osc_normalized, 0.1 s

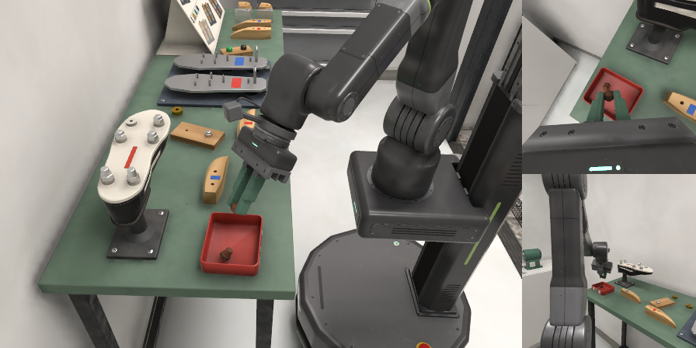R 440 303 103, 40 41 -82, 56 -82 -14, 16. Base. Camera 389 794 595, 2 -76 -65, -100 -5 2

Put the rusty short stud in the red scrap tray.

[-0.002, 0.001, -0.051, -0.003, -0.005, 0.011, 1.00, 0.000, 0.000, 0.000]
